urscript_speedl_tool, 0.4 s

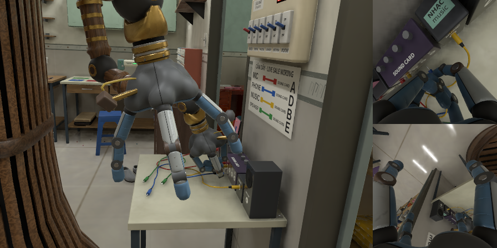R -8 200 488, 25 97 3, -10 0 100, 195, tips 0 -110 179, 109 0 179, 0 109 179, -109 0 179. L 135 427 918, 42 90 6, 13 0 -99, 4, tips 0 5 165, -27 0 110, 0 -18 164, 15 0 140. Base. Camera 1248, 1 26 96, 100 -4 0

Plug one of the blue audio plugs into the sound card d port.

speedl(in_tool([0.000, 0.000, 0.000, 0.00, 0.00, 0.00]), a=5) # right
rq_move(0) # right
set_thumb([0.000, 0.000, 0.000]) # right
set_index([0.000, 0.000, 0.000]) # right
set_middle([0.000, 0.000, 0.000]) # right
set_ring([0.000, 0.000, 0.000]) # right
speedl(in_tool([0.021, 0.005, 0.009, -0.03, -0.02, 0.03]), a=5) # left
rq_move(255) # left
set_thumb([0.000, 0.000, 0.000]) # left
set_index([0.000, 0.000, 0.000]) # left
set_middle([0.000, 0.000, 0.000]) # left
set_ring([0.000, 0.000, 0.000]) # left
set_base([0.000, 0.000, 0.000])
